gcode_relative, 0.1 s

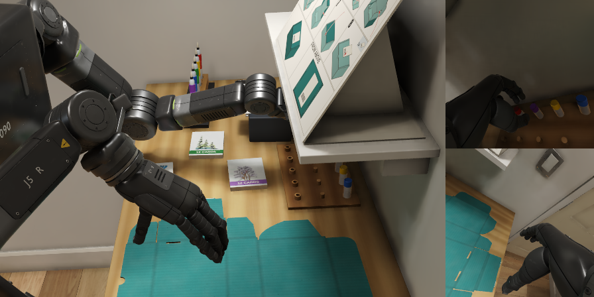R 408 -200 261, 0 0 -100, 100 0 0, 96, tips 15 -12 123, 21 106 124, 4 106 125, -13 107 122, -28 104 102. L 625 367 83, 35 6 -93, -80 -50 -34, 29, tips 14 -25 125, 24 -69 125, 6 -68 125, -10 -40 66, -22 -39 59. Base. Camera 598 -794 807, -17 83 -54, 99 17 -5

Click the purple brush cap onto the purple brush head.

T2 G91 G1 X5.6 Y-2.6 Z-2.4 A0.5 B0.5 C-0.2 S28.5
